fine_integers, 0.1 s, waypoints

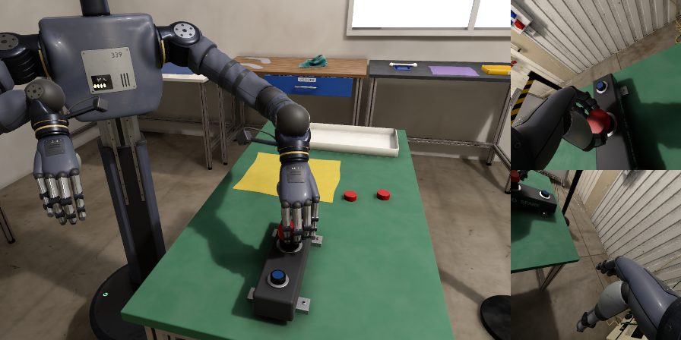R 468 -129 166, 0 0 -100, 100 0 0, 96, tips 15 -12 123, 21 106 124, 4 106 125, -13 107 122, -28 104 102. L 675 251 106, 0 0 -100, -91 41 0, 43, tips 14 -17 124, 21 -75 125, 4 -76 125, -12 -70 122, -27 -87 110. Base. Camera 1182 -48 542, -81 37 -46, 42 91 -3
46808,-12924,16640,-22216,-22210,8,9600,1493,-1202,12307,2111,10563,12425,394,10632,12533,-1255,10667,12163,-2815,10435,10223,67529,25058,10575,-17108,26337,21,4321,1395,-1735,12414,2065,-7516,12533,371,-7597,12549,-1222,-6989,12160,-2676,-8672,10985,0,0,0

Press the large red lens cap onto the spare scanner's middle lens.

46808,-12934,16645,-22215,-22211,5,9600,1492,-1200,12307,2113,10562,12425,393,10631,12533,-1256,10666,12164,-2815,10434,10224,67550,24980,9049,-17094,26330,5,2897,1431,-3041,12214,2059,-6754,12414,409,-7110,12444,-1225,-6988,12163,-2754,-8924,10951,4,0,-2
